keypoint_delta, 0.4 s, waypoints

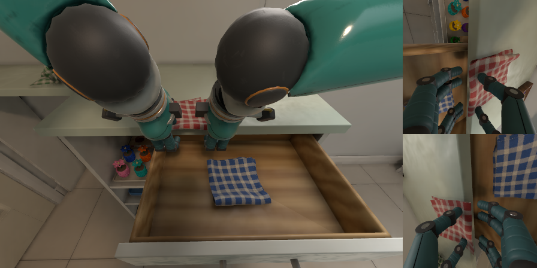R 25 239 266, -10 83 56, 0 56 -83, 27, tips 0 -23 145, 12 22 146, -12 22 146. L -69 240 264, 5 84 54, 1 -54 84, 28, tips 0 23 146, 12 -22 146, -12 -22 146. Base. Head 0 44. Camera 1045, 0 69 72, 100 0 0

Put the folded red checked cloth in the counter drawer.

R500500502500505491500489517t500512497i500490498m500490498 L500500501500506491500488521t500486495i500510498m500510498 B500500500
